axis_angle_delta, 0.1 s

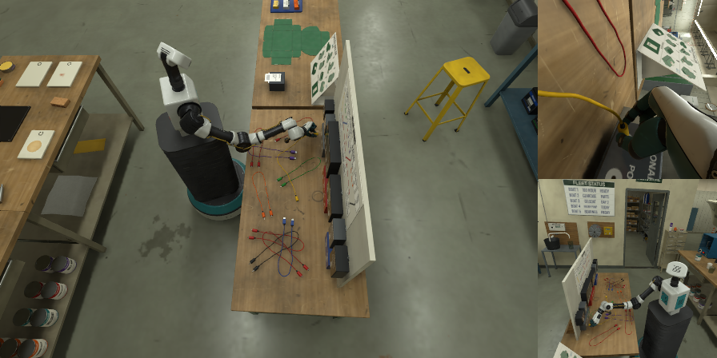R 718 -221 57, 70 -23 -67, 31 95 0, 5, tips 16 33 124, 17 59 125, 7 46 62, -10 43 55, -22 42 51. Base. Camera 172 -1221 1562, 10 46 -88, 95 -30 -5

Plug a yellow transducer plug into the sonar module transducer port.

position: 0.4 -0.1 0.0; rotation: 0.82 0.29 0.50 0.1; gripper: 0.0; thumb: 0.2 1.6 -0.5; index: 0.2 -1.6 -0.6; middle: 0.0 0.0 0.0; ring: 0.0 0.0 0.0; little: 0.0 0.0 0.0
base: 0.0 0.0 0.0
